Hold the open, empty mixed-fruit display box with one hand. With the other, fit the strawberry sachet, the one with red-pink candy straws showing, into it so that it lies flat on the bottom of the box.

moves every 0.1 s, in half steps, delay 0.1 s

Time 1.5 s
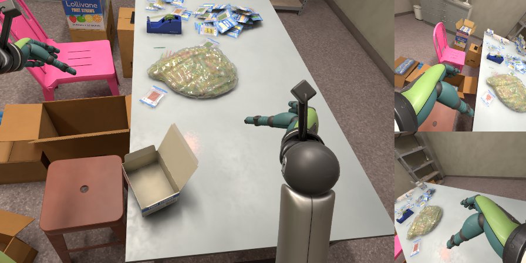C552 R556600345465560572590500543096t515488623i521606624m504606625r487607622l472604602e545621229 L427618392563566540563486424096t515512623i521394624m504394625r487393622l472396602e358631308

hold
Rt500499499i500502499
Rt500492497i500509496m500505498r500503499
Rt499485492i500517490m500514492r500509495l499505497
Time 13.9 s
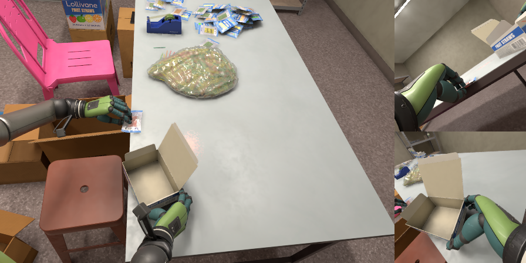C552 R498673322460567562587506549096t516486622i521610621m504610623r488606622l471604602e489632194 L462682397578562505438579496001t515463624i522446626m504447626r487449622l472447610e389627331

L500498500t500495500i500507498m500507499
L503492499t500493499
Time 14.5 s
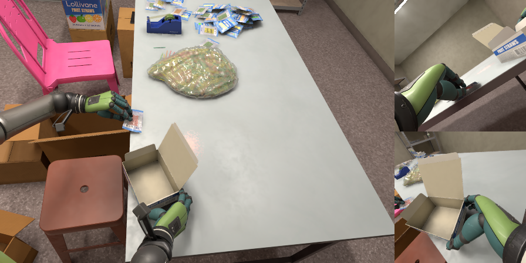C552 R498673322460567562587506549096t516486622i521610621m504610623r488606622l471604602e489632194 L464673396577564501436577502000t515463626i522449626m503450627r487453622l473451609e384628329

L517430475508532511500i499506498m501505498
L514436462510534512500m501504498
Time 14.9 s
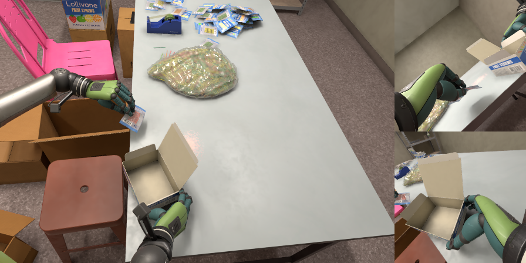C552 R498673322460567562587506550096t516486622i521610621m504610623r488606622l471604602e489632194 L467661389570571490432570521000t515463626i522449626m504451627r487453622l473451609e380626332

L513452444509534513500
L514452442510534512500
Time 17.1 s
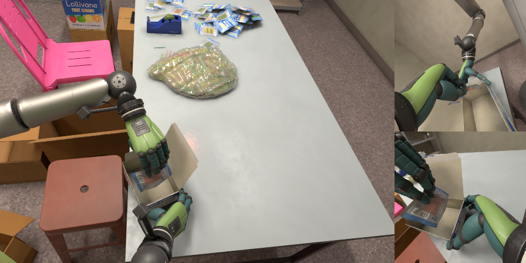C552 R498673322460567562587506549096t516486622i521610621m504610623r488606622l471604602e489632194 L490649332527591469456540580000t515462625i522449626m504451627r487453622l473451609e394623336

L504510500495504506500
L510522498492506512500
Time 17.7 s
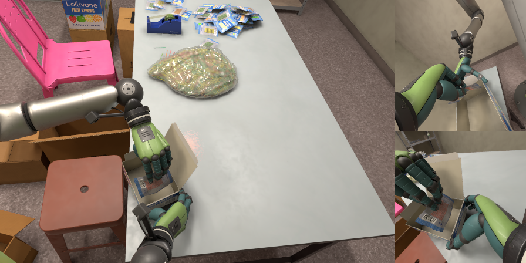C552 R498673322460567562587506549096t516486622i521610621m504610623r488606622l471604602e489632194 L491658332521591465456541580000t515462625i522449626m504451627r487453622l473451609e399623335

L502552496
L499546502
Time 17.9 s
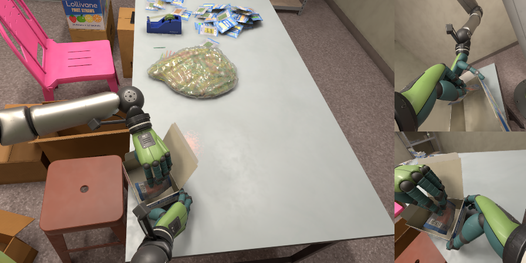C552 R498673322460567562587506549096t516486622i521610621m504610623r488606622l471604602e489632194 L491664331521591465456541580000t515462625i522449626m504451627r487453622l473451609e400624334

L496542507504500502500e504498502
L495538511507500504500
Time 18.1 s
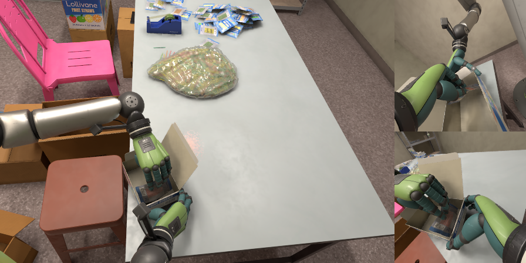C552 R498673322460567562587506549096t516486622i521610621m504610623r488606622l471604602e489632194 L491667331521591465456541580000t515462625i522449626m504451627r487453622l473451609e400624333

L492532516511500505500
L491528518512500506500
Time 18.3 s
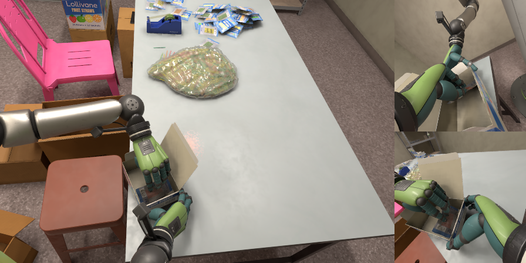C552 R498673322460567562587506549096t516486622i521610621m504610623r488606622l471604602e489632194 L490672333519593469455536582000t515462625i522449626m504451627r487453622l473451609e400623334

L490524520514500507500
L491522518516500508500
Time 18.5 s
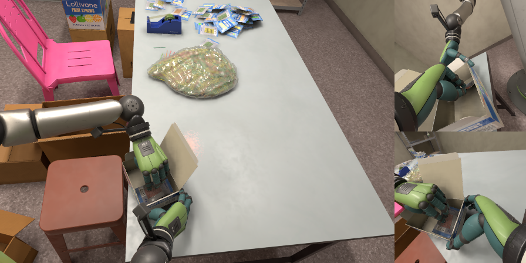C552 R498673322460567562587506549096t516486622i521610621m504610623r488606622l471604602e489632194 L489674335517595472455532583000t515462625i522449626m504451627r487453622l473451609e400623334

L494516512516500508500t500495498i499501499m500498499r500495500l499495500
L495510509515500510500t500504499i500490501m500489500r500490500l497487501
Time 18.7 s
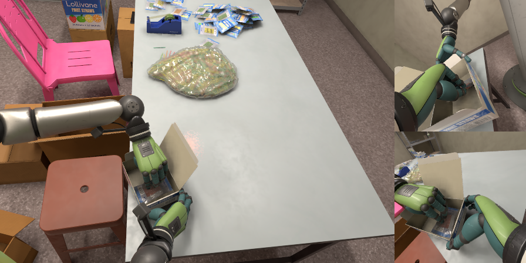C552 R498673322460567562587506549096t516486622i521610621m504610623r488606622l471604602e489632194 L488677337514597478454526585000t515462625i522449626m504451627r487453622l473451609e400623335

L495508506515500510500t500510499i499489499m500486500r499482500l499481500
L496506507514500507500t500511499i500483499m500485499r500486500
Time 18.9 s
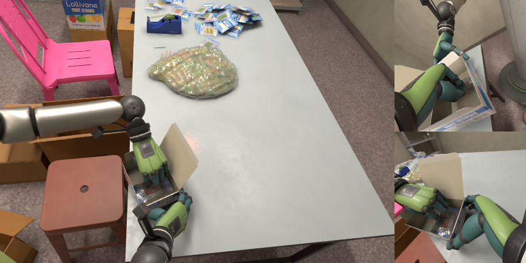C552 R498673322460567562587506549096t516486622i521610621m504610623r488606622l471604602e489632194 L487678338509598485453518586008t515466625i521444627m504442626r487443622l471440610e400622336

L497502505511500505500i500488498
L499496502507500504500r501495500l501496499
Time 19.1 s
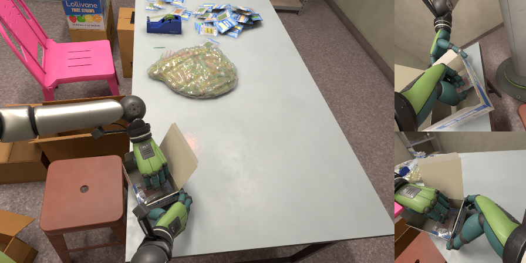C552 R498673322460567562587506549096t516486622i521610621m504610623r488606622l471604602e489632194 L487678339508599489452514587020t515472624i521437625m504436625r487436622l472433610e399622337

L499492502505500503500t500501500i500498500l501498500
L500486500
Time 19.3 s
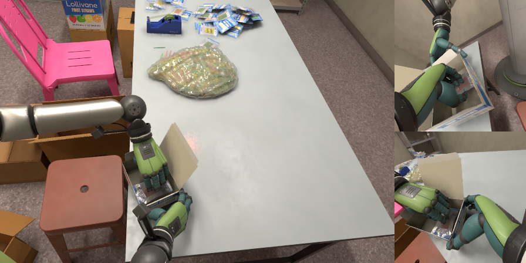C552 R498673322460567562587506549096t516486622i521610621m504610623r488606622l471604602e489632194 L487678339506599492452510587026t515474624i521432625m504433625r488433622l472431609e399621337

L500478500
L500466500
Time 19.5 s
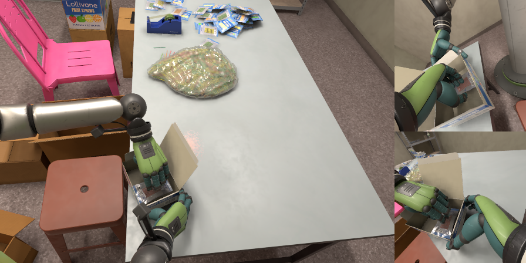C552 R498673322460567562587506549096t516486622i521610621m504610623r488606622l471604602e489632194 L487676339506599492452510587026t515474624i521433625m504433625r488432622l472430609e399621337

L500442500
L497420501498500499500t500503500i500497500m500496500r500497500l500496500
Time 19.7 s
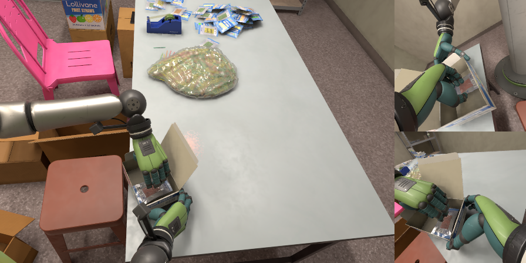C552 R498673322460567562587506549096t516486622i521610621m504610623r488606622l471604602e489632194 L487672339506599492452510587026t515474624i521433625m504433625r488432622l472430609e398621338

L491410509494498490500t500509500i500491500m500491500r500491500l500491500
L484410523492496480500t500512500i500489500m500488500r500489500l500489500
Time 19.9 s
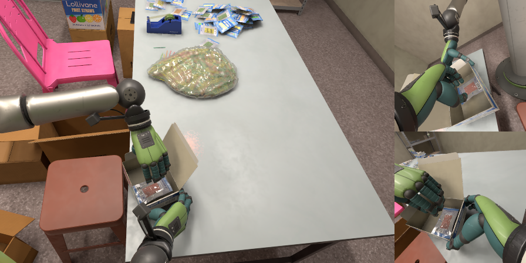C552 R498673322460567562587506549096t516486622i521610621m504610623r488606622l471604602e489632194 L486659340510599490452513587032t515477624i521429625m504429625r488429622l472426610e395619341

L469428545489496477500t500509500
L459448564488496476500i500496500
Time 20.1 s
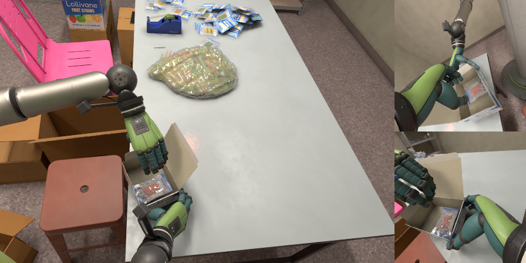C552 R498673322460567562587506550096t516486622i521610621m504610623r488606622l471604602e489632194 L483651344518597487452520586047t515484624i521422625m504422625r488422622l472420610e390618342

L456472570488496476500
L458488566490496479500
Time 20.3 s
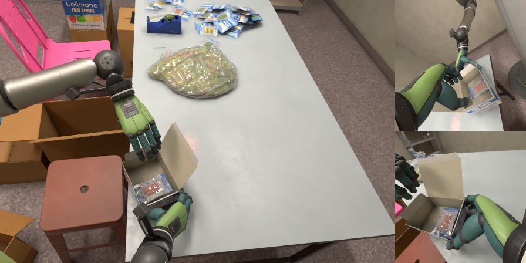C552 R498673322460567562587506549096t516486622i521610621m504610623r488606622l471604602e489632194 L480647350525595484453527584049t515485624i521421625m504421625r488421622l472419610e388617343

L464496554493498483500r500499500
L472498542496498487500
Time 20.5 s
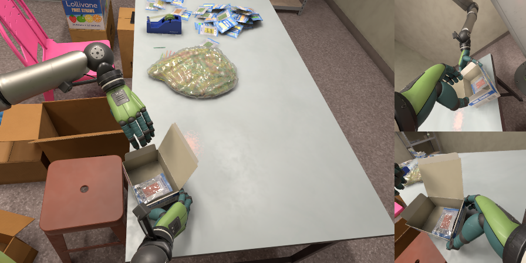C552 R498673322460567562587506549096t516486622i521610621m504610623r488606622l471604602e489632194 L475646358534592481455534582050t515486624i521421625m504420625r488421622l472419610e383616343

L484498528496498491500
L488498519
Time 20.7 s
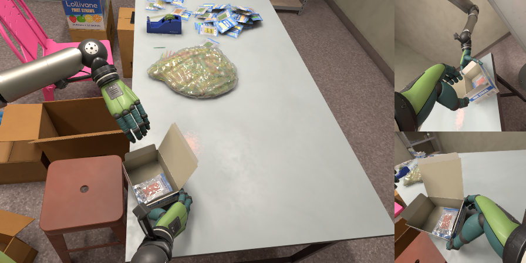C552 R498673322460567562587506549096t516486622i521610621m504610623r488606622l471604602e489632194 L473646361538590480455537581050t515486624i521421625m504420625r488420622l472419610e382616343

hold
L499500502500500500500
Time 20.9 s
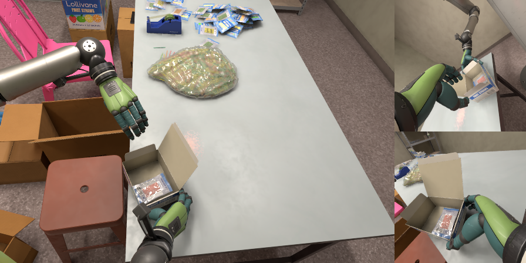C552 R498673322460567562587506549096t516486622i521610621m504610623r488606622l471604602e489632194 L472646362538590479455537581050t515486624i521421625m504420625r488420622l472419610e381616344

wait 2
Rt499502500i499496501l501499501 L500500500
Rt500501500i500499501l500500501
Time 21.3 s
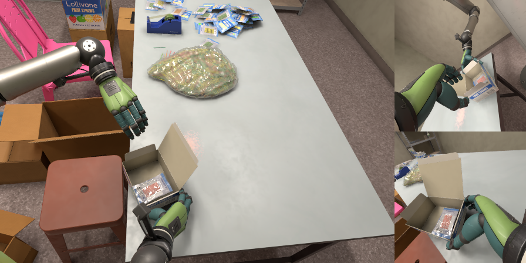C552 R498673322460567562587506549096t516486622i521610621m504610623r488606622l471604602e489632194 L472646362538590479455538581050t515486624i521421625m504420625r488420622l472419610e381616344

Rt500499500i500501500m500501500r500501500l500501500
Rt500498499i500501499m500502499r500502499l500502499
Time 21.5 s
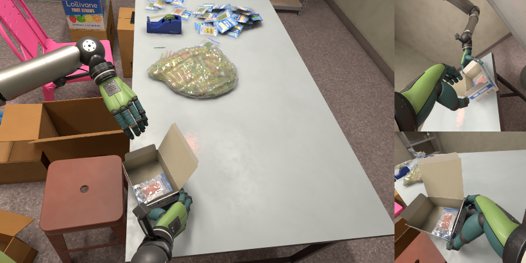C552 R498673322460567562587506549096t515485621i521610621m504610623r488606622l472604602e489632194 L472646362538590479455538581050t515486624i521421625m504420625r488420622l472419610e381616344

Rt500498499i500501499m500503498r500503499l500502499
Rt500498499i500502498m500503498r500503498l500504497
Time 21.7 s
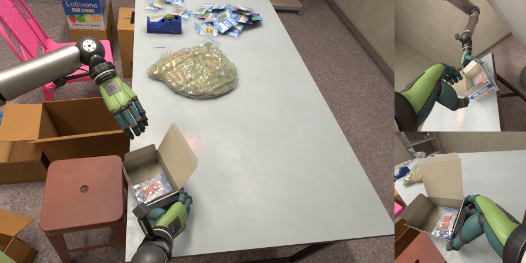C552 R498673322460567562587506549096t516483621i521612621m504612622r488608621l472605602e489632194 L472646362538590479455538581050t515486624i521421625m504420625r488420622l472419610e381616344

Rt500496497i500506496m500506496r500507496l500506495
Rt500492495i500508495m500507495r500512492l501507495
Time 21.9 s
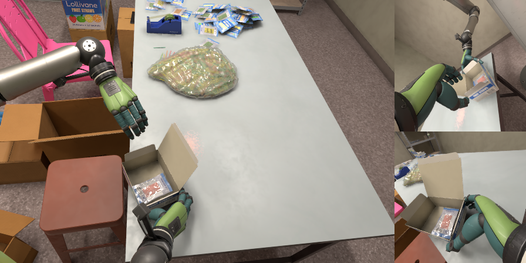C552 R498673322460567562587506549096t515482620i521613620m504613621r488609620l472606601e489632194 L472646362538590479455538581050t515486624i521421625m504420625r488420622l472419610e381616344

Rt501492496i500505497l500507495
Rt498495497m500503498r500506496
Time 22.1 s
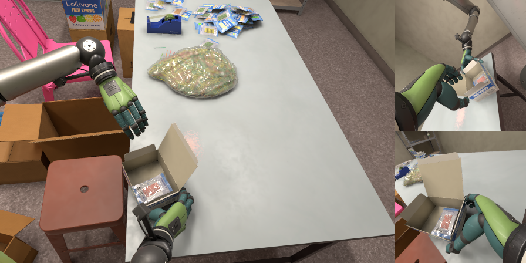C552 R498673322460567562587506549096t516479618i521617617m504617618r488615617l472609599e489632194 L472646362538590479455537581050t515486624i521421625m504420625r488420622l472419610e381616344

Rt499498499i500501500l499505496
R501500498l499504496
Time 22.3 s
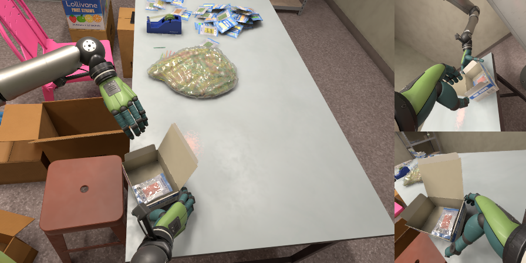C552 R498673322460567562587506549096t515474615i521619616m504620616r488621613l472613596e489632194 L472646362538590479455538581050t515486624i521421625m504420625r488420622l472419610e381616344

R502498496
R504496493l500502498
